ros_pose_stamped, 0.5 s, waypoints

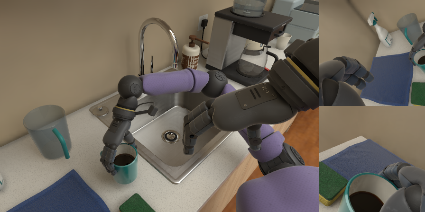R 592 -251 273, -20 17 -96, 64 77 0, 72, tips 15 1 106, 26 88 106, 7 88 106. L 406 -80 538, 0 0 -100, -100 0 0, 83, tips 17 11 104, 26 -92 107, 7 -92 107. Camera 509 146 789, -2 -78 -63, -100 0 3
right_pose: {position: {x: 0.5923, y: -0.2506, z: 0.2733}, orientation: {x: -0.336, y: -0.933, z: -0.047, w: 0.124}}
right_gripper: {position: 0.0718}
right_thumb: {thumb_x: 0.0151, thumb_y: 0.0010, thumb_z: 0.1061}
right_index: {index_x: 0.0263, index_y: 0.0884, index_z: 0.1063}
right_middle: {middle_x: 0.0072, middle_y: 0.0884, middle_z: 0.1063}
left_pose: {position: {x: 0.4061, y: -0.0799, z: 0.5377}, orientation: {x: -0.707, y: 0.707, z: 0.001, w: 0.000}}
left_gripper: {position: 0.0826}
left_thumb: {thumb_x: 0.0167, thumb_y: 0.0108, thumb_z: 0.1042}
left_index: {index_x: 0.0263, index_y: -0.0918, index_z: 0.1066}
left_middle: {middle_x: 0.0072, middle_y: -0.0918, middle_z: 0.1066}

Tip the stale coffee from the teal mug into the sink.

right_pose: {position: {x: 0.5810, y: -0.2749, z: 0.2740}, orientation: {x: -0.260, y: -0.957, z: -0.040, w: 0.121}}
right_gripper: {position: 0.0567}
right_thumb: {thumb_x: 0.0201, thumb_y: 0.0382, thumb_z: 0.1022}
right_index: {index_x: 0.0263, index_y: 0.0587, index_z: 0.1053}
right_middle: {middle_x: 0.0072, middle_y: 0.0715, middle_z: 0.1073}
left_pose: {position: {x: 0.4063, y: -0.0801, z: 0.5374}, orientation: {x: -0.707, y: 0.708, z: 0.000, w: 0.000}}
